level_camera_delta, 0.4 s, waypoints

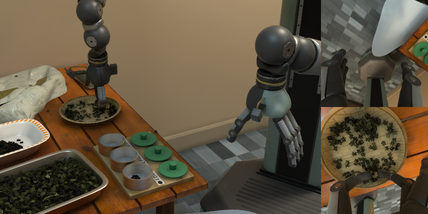R -193 691 1364, -4 99 14, -29 -14 95, 12, tips 0 -16 128, 23 102 129, 0 14 131, -23 102 129. L 227 562 900, 0 100 0, -85 0 53, 126, tips 0 76 145, 23 -74 147, 0 -74 147, -23 -74 147. Base. Camera 724, 0 46 89, 100 0 0

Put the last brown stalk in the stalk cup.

R501523501500501500488t500504499i500499502m500494497r500499501 L500500500500500500500 B501500500
